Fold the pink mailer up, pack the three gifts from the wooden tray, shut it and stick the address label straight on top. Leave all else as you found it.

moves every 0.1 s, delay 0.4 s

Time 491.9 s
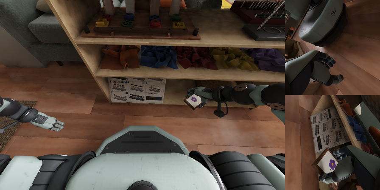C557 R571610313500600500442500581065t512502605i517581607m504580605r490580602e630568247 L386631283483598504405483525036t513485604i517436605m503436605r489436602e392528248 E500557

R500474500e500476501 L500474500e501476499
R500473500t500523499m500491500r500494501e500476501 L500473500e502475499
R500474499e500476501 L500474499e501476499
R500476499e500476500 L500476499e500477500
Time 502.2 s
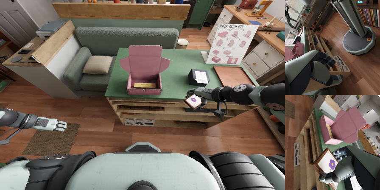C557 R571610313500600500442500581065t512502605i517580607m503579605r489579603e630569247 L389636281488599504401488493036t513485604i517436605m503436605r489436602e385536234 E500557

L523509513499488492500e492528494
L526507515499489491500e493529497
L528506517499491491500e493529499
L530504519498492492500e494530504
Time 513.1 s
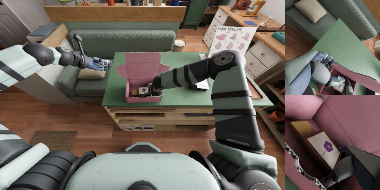C557 R516645350500600502490498600081t513486602i518592603m503589604r489590602e565549310 L457587360592529526538420454047t513491604i517431605m503430605r489430602e392543274 E500557

Rt501514504i501491503 L515492509471493495500
Rt501514504i501492503 L517493510471494494500
Rt501514504m501502501 L521494510474494495500
R502514498495499500500t501513503i500491503 L527500507483496497500
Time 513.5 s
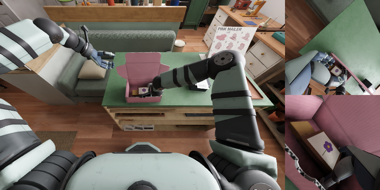C557 R516645350500600502490498600081t512485601i518592603m503589605r489590602e565549310 L463584363592532522533406497047t513491604i517431605m503430605r489430602e406537286 E500557

L531507504
Rt500514504i499488504m501504501 L532511502
Rt500513503 L530512502
Ri499489503 L519508502
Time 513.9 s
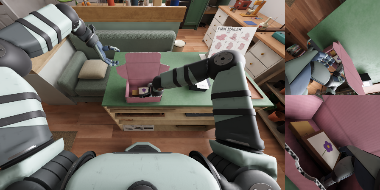C557 R516645350500600503490497600081t513488602i518592603m503588605r489590602e565549310 L470581367593533518525411538047t513491604i517431605m503430605r489430602e426535298 E500557

Rt500514504i499487504
Rt500512503i499487504m501504501
Rt500510502m501505500
Ri500488503
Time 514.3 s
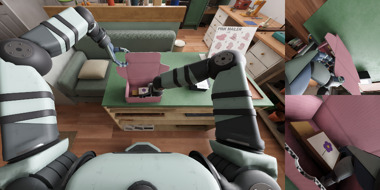C557 R516645350499600503490497599081t513487602i518592603m503589605r489590602e565549310 L483584367593533517524413543047t513491604i517431605m503430605r489430602e432538303 E500557

hold
Rt500508502i500487503 L501501502
R502514498t499506501i500489502m501506500 L501502504
Rt499504500i500490502
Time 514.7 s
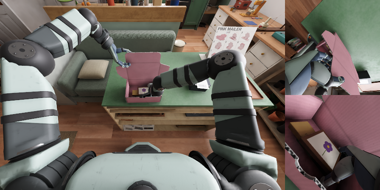C557 R516645350499600503490497599081t513488603i518591603m503588606r489590602e565549310 L484585367593533517523413543047t513491604i517431605m503430605r489430602e432539303 E500557

Rt499503500i500490502
hold
Rm501506501
hold
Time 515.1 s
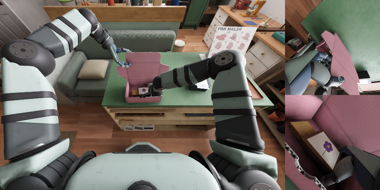C557 R516645350499600503490497599081t513491603i518585605m503589605r489590602e565549310 L485585368593533517523413543047t513491604i517431605m503430605r489430602e433539303 E500557

Ri499492502
hold
Rt500502500m501507500
Rm502508500
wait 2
